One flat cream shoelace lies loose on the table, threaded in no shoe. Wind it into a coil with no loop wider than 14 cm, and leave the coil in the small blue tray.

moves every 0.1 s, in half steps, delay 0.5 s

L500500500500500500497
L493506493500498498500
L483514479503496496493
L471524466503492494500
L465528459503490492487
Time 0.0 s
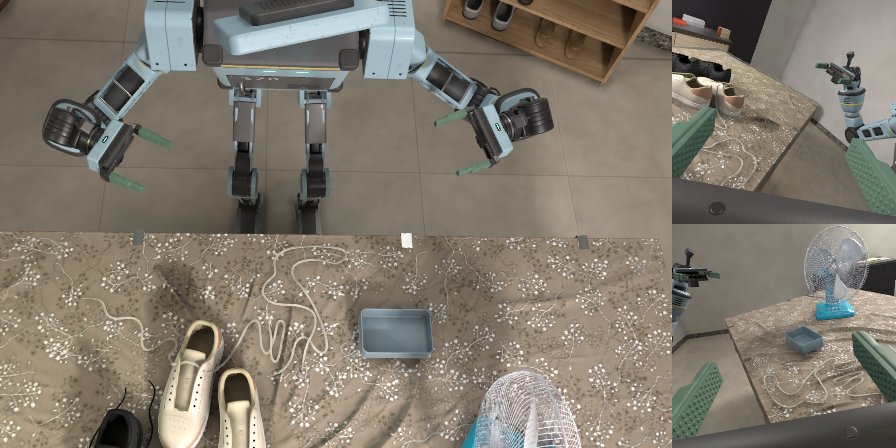C563 R431839448592507463463495407110e380898514 L586831462408507463462483591110e624887530

L456536450506488491500
L451540443506486489494
L446544436506484487500
L441548431509482485494
L440550428508482487500
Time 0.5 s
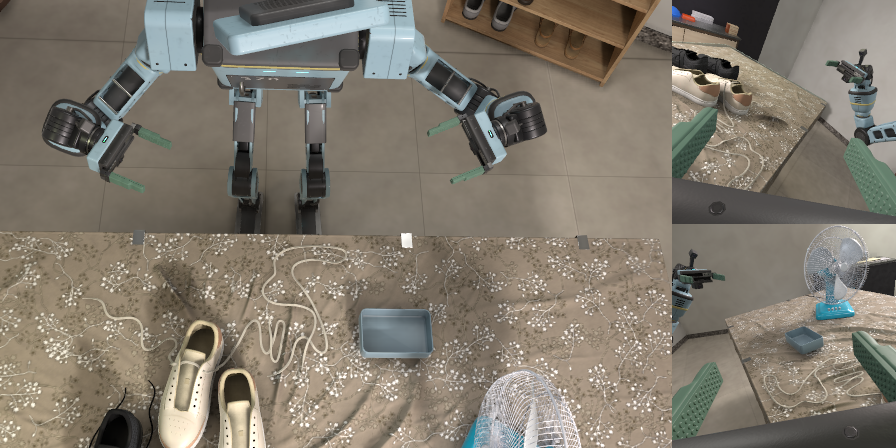C563 R431839448592507463463495407110e380898514 L582834457409510459458483589100e624887530

L440550428506482487494e499486461
L442550427506482487500e493490450
L440548426507480485493e484494440
L440550428507480485500
L440548428506482487494
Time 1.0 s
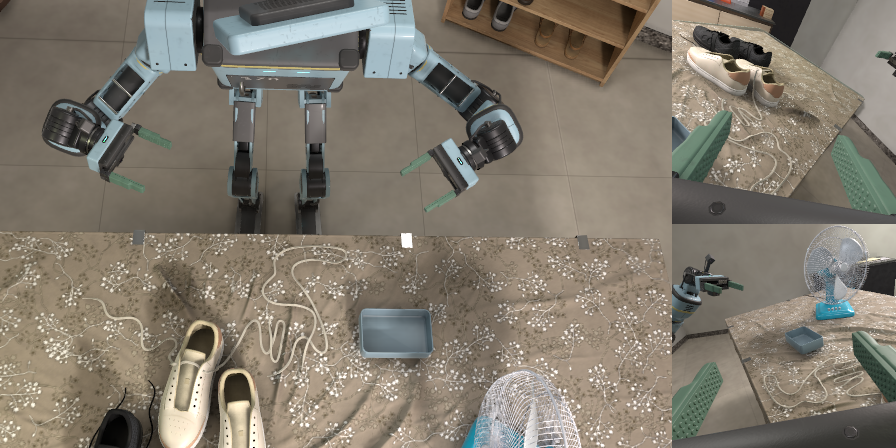C563 R431839448592507463463495407110e380898514 L566847438419524447443482580085e626883525

L442550429508482487500
L442548429508482487494
L442548429508482487500
L440550428507482485494
L440550428507482485500
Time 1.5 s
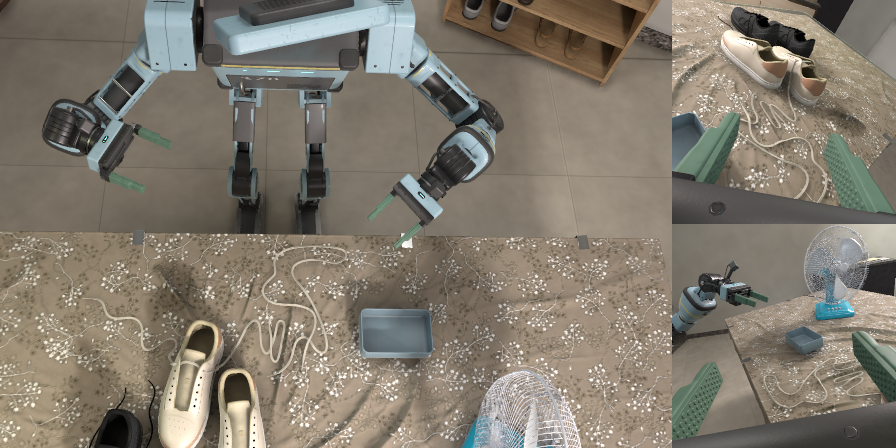C563 R431839448592507463463495407110e380898514 L550860419432537437429486569066e620883509

L442548429508482487492
L442548429509480485500
L443550431509478483494
L445552433509480483500
L448556436507482485500
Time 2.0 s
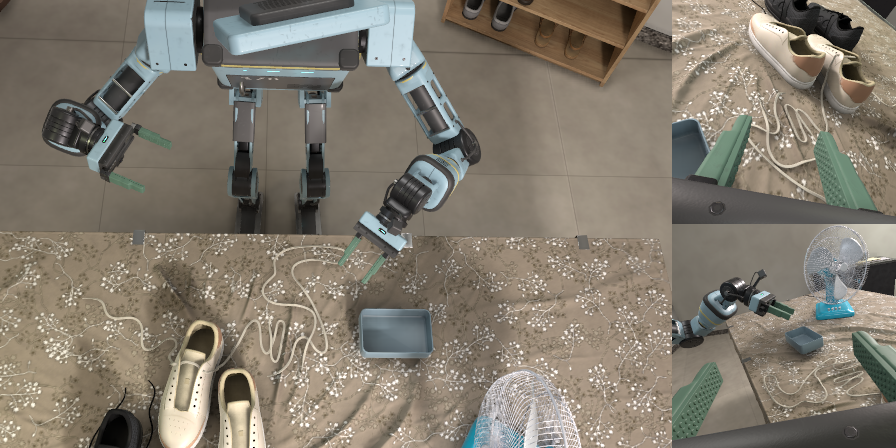C563 R431839448592507463463495407110e380898514 L534873399448549430417491556054e603886491

L457558444504486491500
L462564451
L474564461
L484564475
L493556484
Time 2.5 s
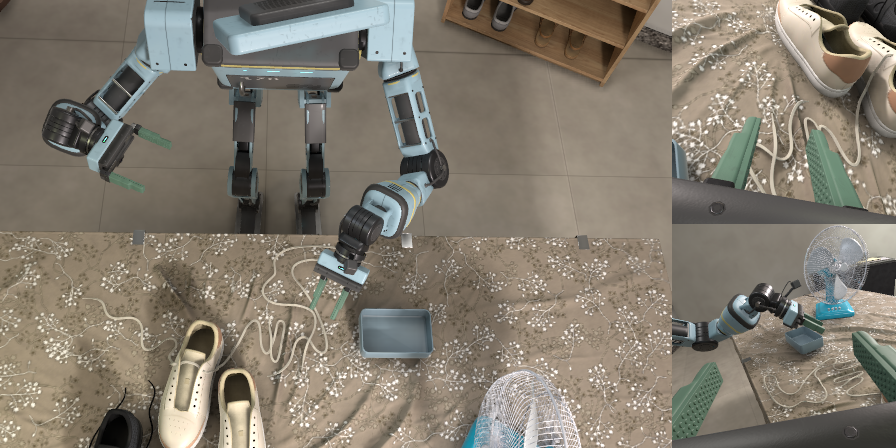C563 R431839448592507463463495407110e380898514 L521885383465560428409498542040e585886479

L496546489
L497530491
hold
L500502500
hold
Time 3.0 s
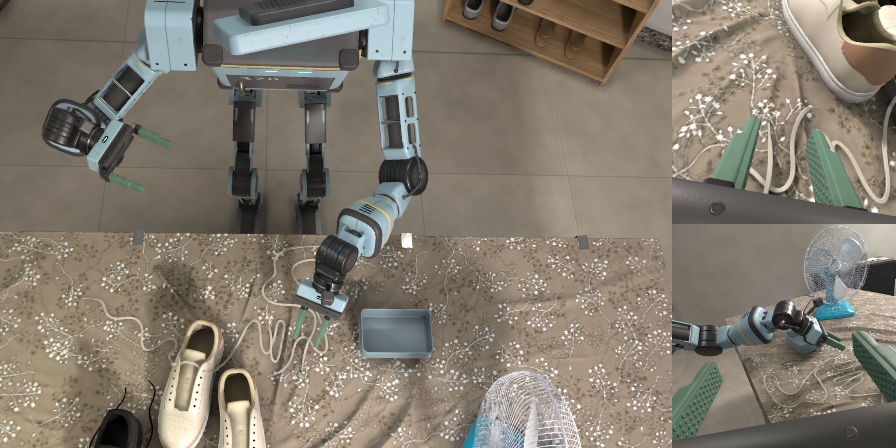C563 R431839448592507463463495407110e380898514 L513903372470561427407500537040e571887475

L500500500500500500488
L500502498
L501506496502500500500
L499510496502498498500
L499510494
L499510494
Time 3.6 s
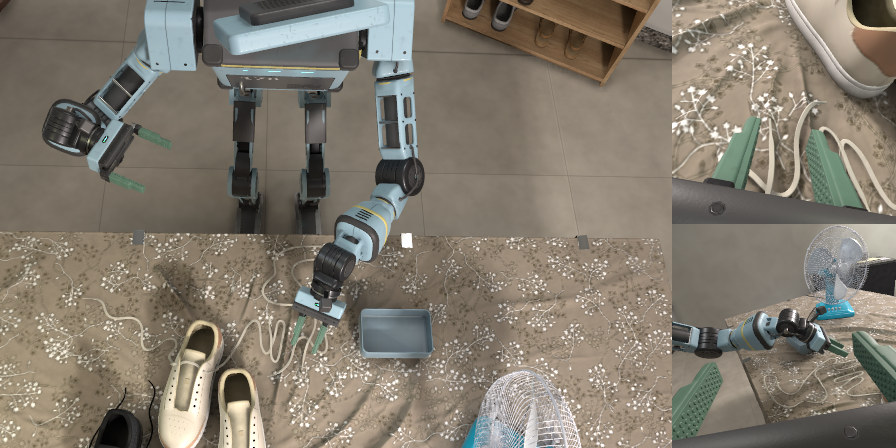C563 R431839448592507463463495407110e380898514 L513907371470561427407500537040e570887475

L501510494
L499510494502498500500
L499510494
L499508494
L501510494
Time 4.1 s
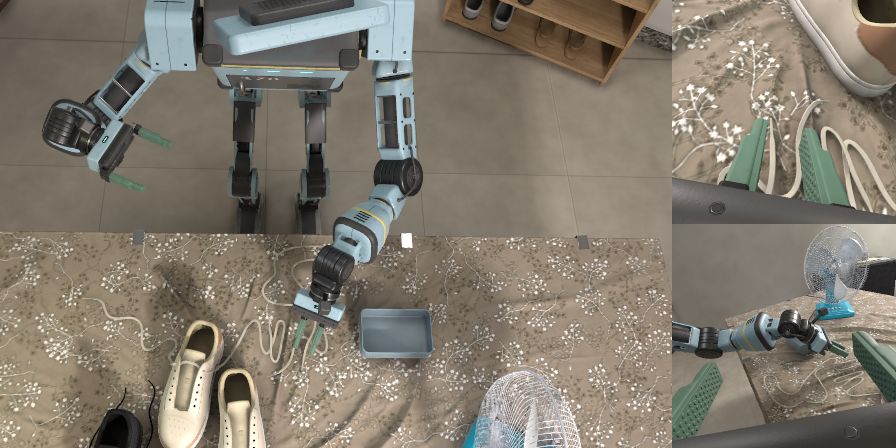C563 R431839448592507463463495407110e380898514 L513909370472562427407500537028e569887475

L499510494500498500500
L499510494
L499510494502498498500
L501510494
L501510494
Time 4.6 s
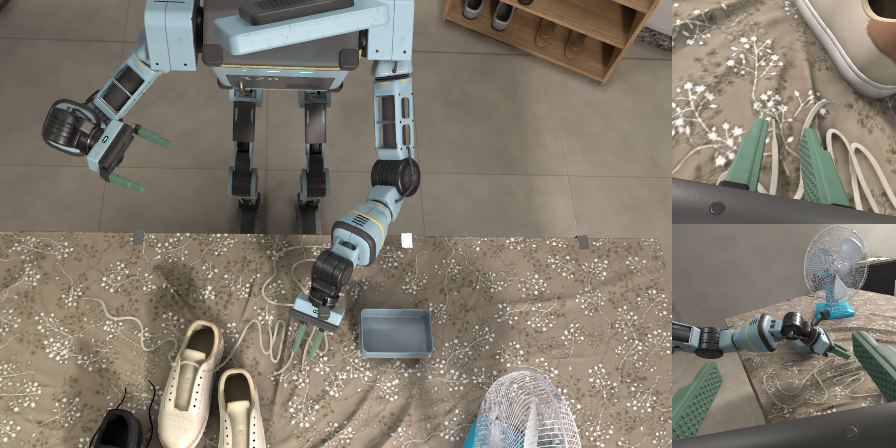C563 R431839448592507463463495407110e380898514 L513912368472563427407500536028e567887474

L501510494500498500500
L499510494
L499510496
L499510494502498500500
L501510494
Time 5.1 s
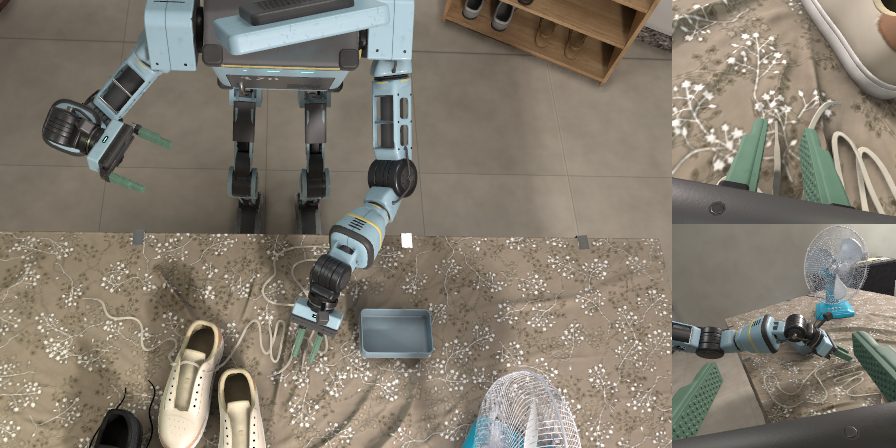C563 R431839448592507463463495407110e380898514 L513914366474564428406500534028e565886473

L499510494
L500512498
L500510500
L500512500500500498500
L500512500
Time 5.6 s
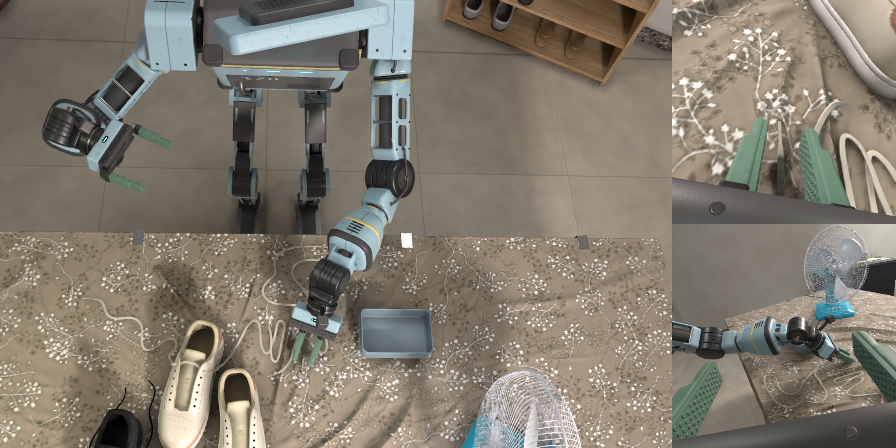C563 R431839448592507463463495407110e380898514 L513917365474564428406500533028e563885473

L498514500
L500500500
hold
hold
hold
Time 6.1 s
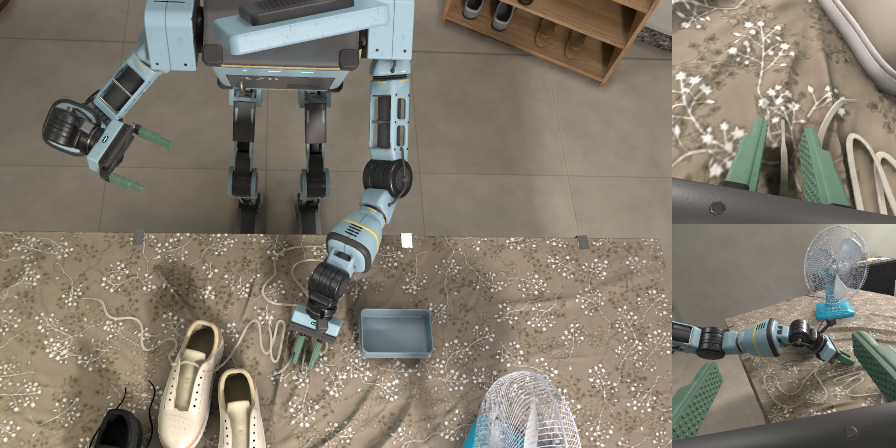C563 R432839448592507463463495407110e380898514 L513919364475564428406500533028e562885473

hold
hold
L500500500500500500472
hold
hold
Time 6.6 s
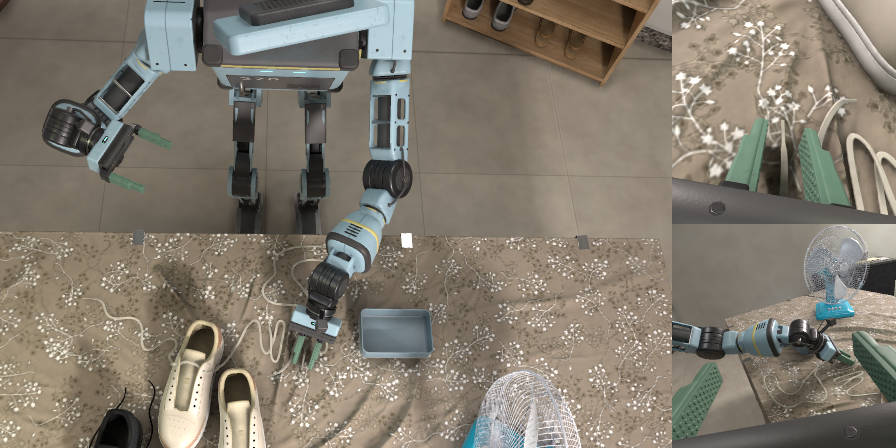C563 R431839448592507463463495407110e380898514 L513919364475565428406500533028e562885473

L498500500
L498494500
L498484500
L498458500
L498422498
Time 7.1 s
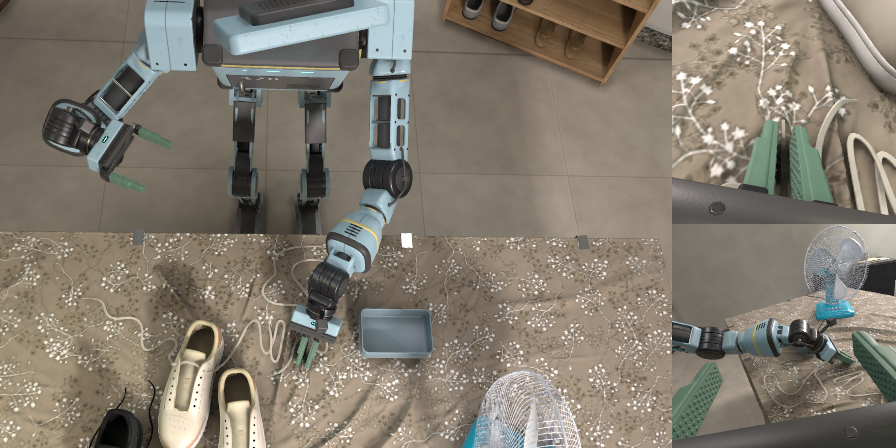C563 R431839448592507463463495407110e380898514 L513919364475565428406500533012e562885473

L498404498
L503444507
hold
hold
hold
hold
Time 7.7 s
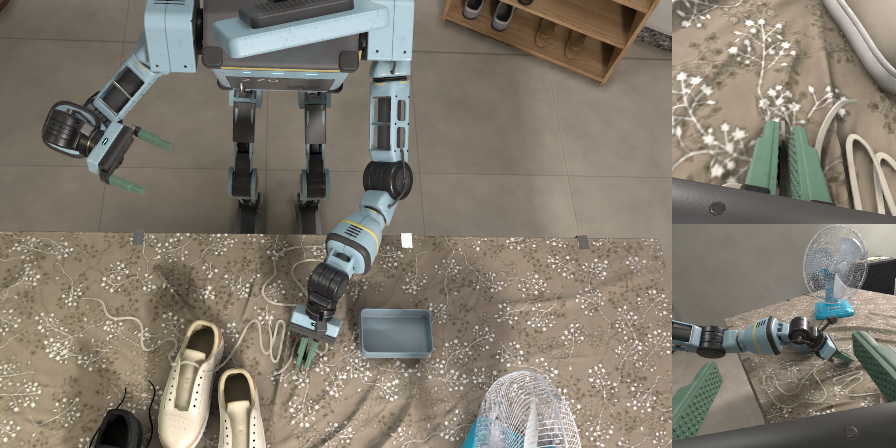C563 R431839448593507463463495407110e380897514 L512909363475564427406500533002e564882471

hold
hold
hold
R517494495515500495500 L501480508498500502500
R532488489532498489495 L503460517496498501500
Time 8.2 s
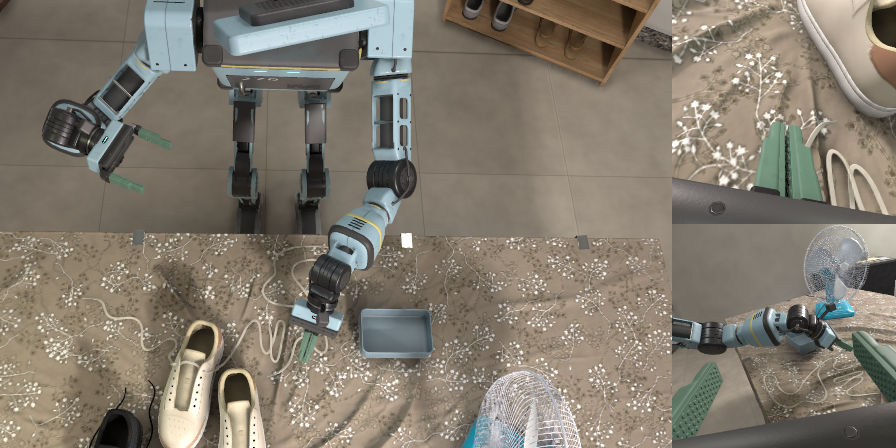C563 R431839448592507463463495407110e380898514 L513907364475565428406500533002e564882471

R545484486543498487500 L506444521496498501500
R550480482548500484492 L506434525496498501500
R556478482554500483500 L505418531493498503500
R560478480558498484496 L508410536491498503500
R565476479562500483500e502464445 L509402538491498505500
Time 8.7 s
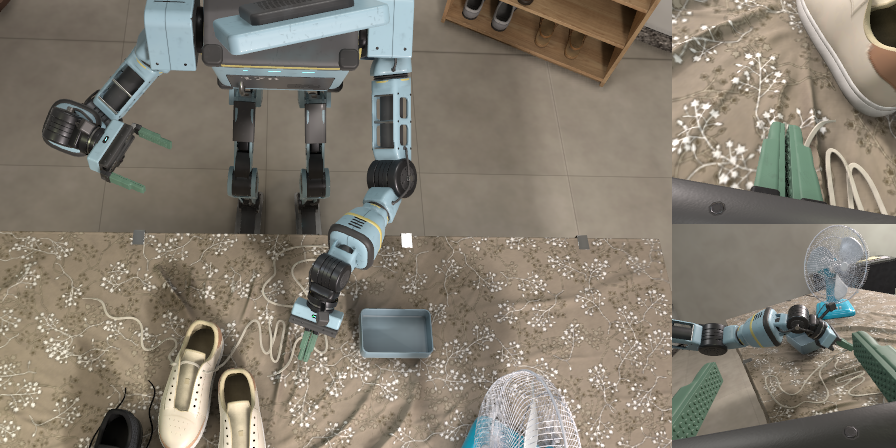C563 R434838447593507463463503407110e378896513 L513904365475564427405500533002e566883471

R569474476566500481495 L509398540491498505500
R571472476570500482500 L507394542491498503500
R574472474574502483495 L507394542489498502500
R576472475576502483500 L507398542489498502500
R578470473576502485496e541462430 L508398544489498504500
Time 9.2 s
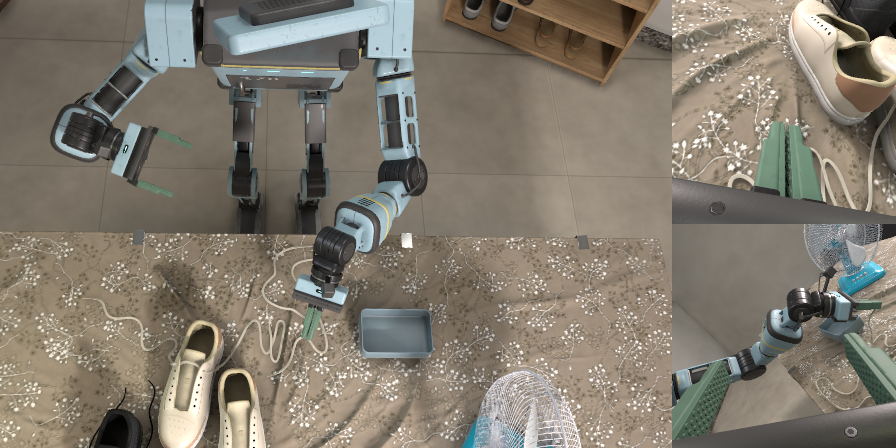C563 R447834443594510469468546417097e375888504 L514886373475559423405500531002e572882472

R578470473577504487500e547462431 L508398544487502506500
R578470475577504487495 L508396546482506507500
R578472475577504487500 L508394548478510510500
R576472475575504489496 L507396550476512510500
R574472474572506493500 L507398550476512510500
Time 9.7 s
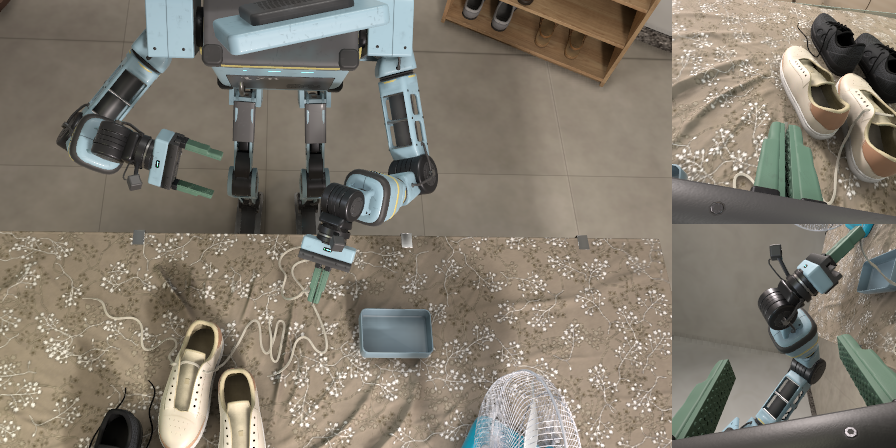C563 R468826436596513477480594471083e382875483 L517856386475550417404500529002e577876470

R571472476570506492496 L507396552476512512500e509482495
R567474479568506494500 L507402550476512510500e507482495
R563476479564506495497 L508408548478512510500
R556478480558506496500 L507418540480510509500
R552482483551506497500 L504432533482508507500
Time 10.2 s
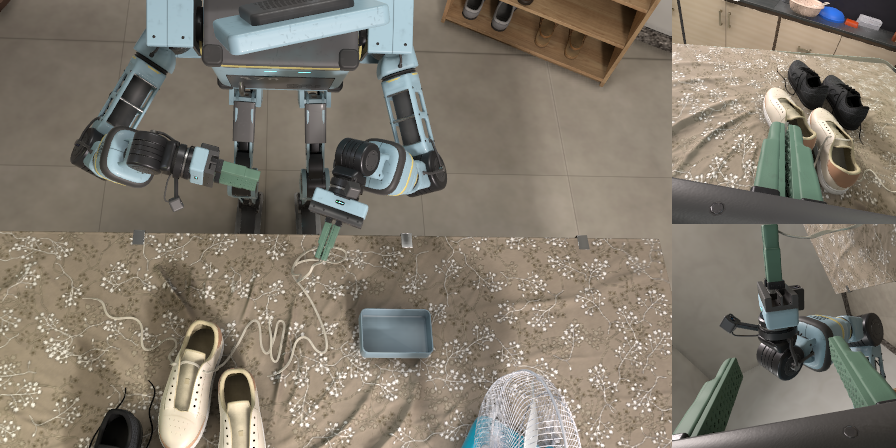C563 R489818429597517484491591540074e396864468 L519828399466532412407499536002e582870468

R545482486545504498500 L503446527487508506500
R539484487539504499500 L504458523489506504500
R522492492522502500500 L502476513
R507498497508502499497
hold
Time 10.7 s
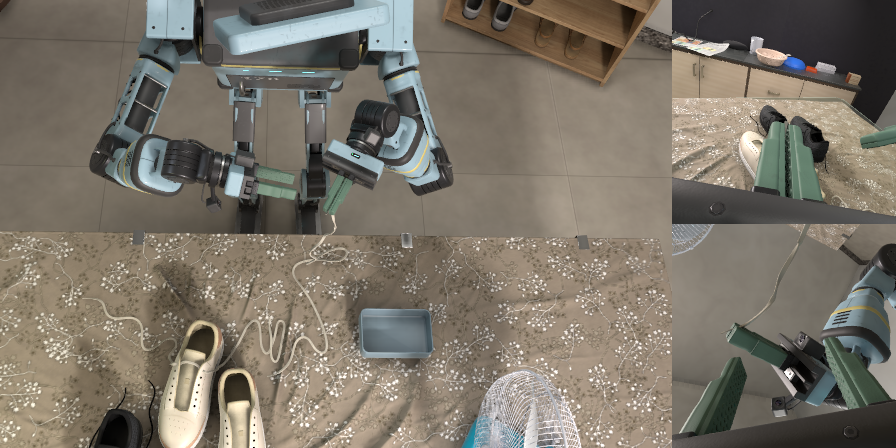C563 R506811423598520491497554584067e410854460 L521804412455510411411499545002e584865467

hold
hold
hold
L500500500
hold
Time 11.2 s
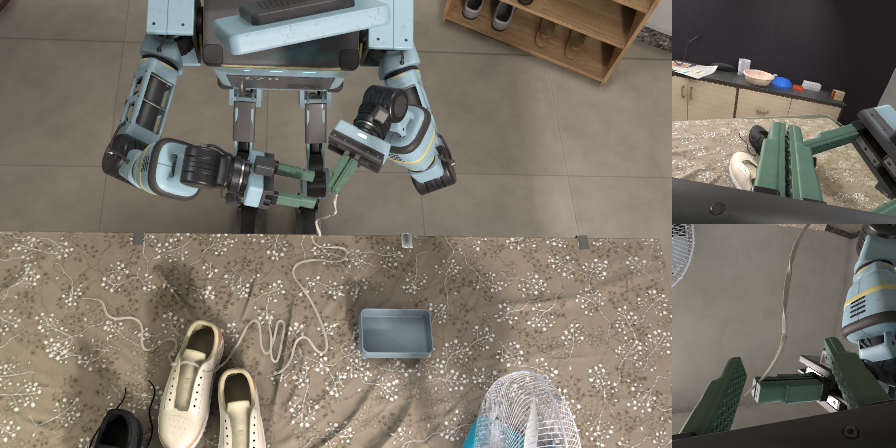C563 R513809421598521493500533594064e415851458 L521796416452504412412500548002e585863466

hold
hold
hold
hold
hold
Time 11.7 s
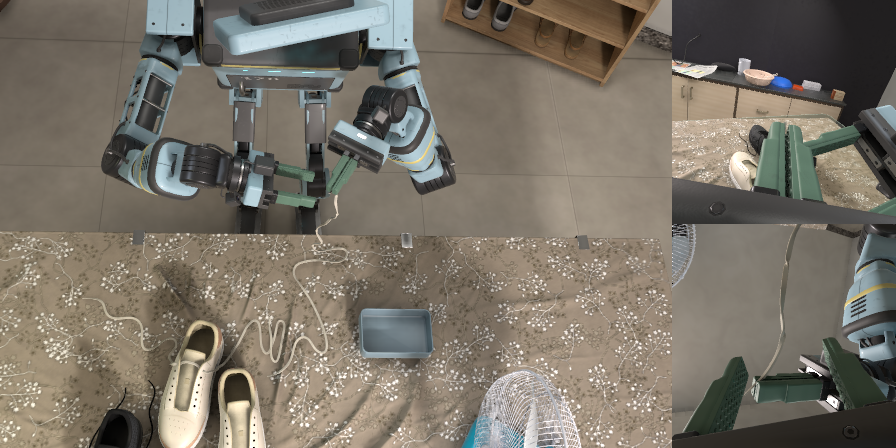C563 R513809421598521493500533594064e414851458 L521796415452504412412500548002e584863466

hold
R513502498500500500495
R527504499500500500488
R539506499
R541506495500500500493
